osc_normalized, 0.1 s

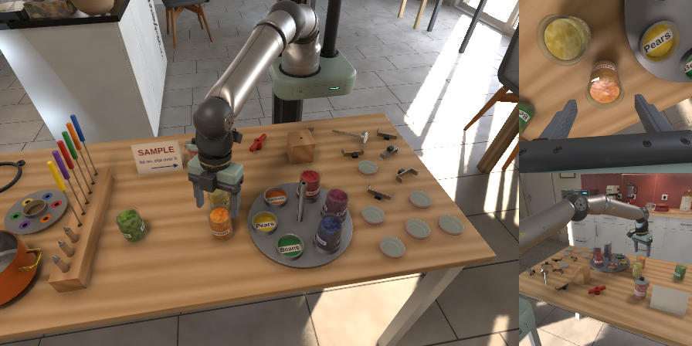R 698 -363 109, 15 -9 -99, 50 87 0, 79. Base. Camera 1168 -326 667, -71 10 -70, 15 99 -2

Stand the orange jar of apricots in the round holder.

[0.000, 0.000, -0.045, 0.000, 0.000, 0.000, -0.43, 0.000, 0.000, 0.000]
